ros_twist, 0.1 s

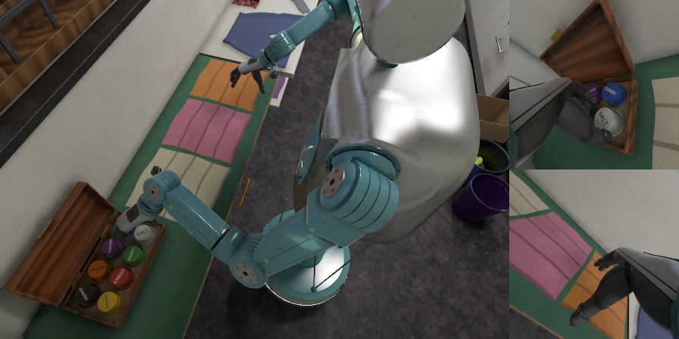R 400 -321 903, 0 0 -100, 100 0 0, 96, tips 15 -12 123, 21 106 124, 4 106 125. L 535 290 858, 1 0 -100, -71 -71 0, 63, tips 15 -8 125, 21 -85 126, 4 -86 125. Base. Camera 162 506 1696, 12 -52 -85, -96 -29 4

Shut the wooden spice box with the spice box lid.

right_twist: {linear: {x: 0.000, y: 0.000, z: 0.000}, angular: {x: 0.00, y: 0.00, z: 0.00}}
right_gripper: {position: 0.096}
right_thumb: {thumb_x: 0.000, thumb_y: 0.000, thumb_z: 0.000}
right_index: {index_x: 0.000, index_y: 0.000, index_z: 0.000}
right_middle: {middle_x: 0.000, middle_y: 0.000, middle_z: 0.000}
left_twist: {linear: {x: 0.000, y: -0.001, z: 0.055}, angular: {x: 0.00, y: 0.00, z: 0.00}}
left_gripper: {position: 0.063}
left_thumb: {thumb_x: 0.000, thumb_y: 0.000, thumb_z: 0.000}
left_index: {index_x: 0.000, index_y: 0.000, index_z: 0.000}
left_middle: {middle_x: 0.000, middle_y: 0.000, middle_z: 0.000}
cmd_vel: {linear: {x: 0.000, y: 0.000}, angular: {z: 0.00}}
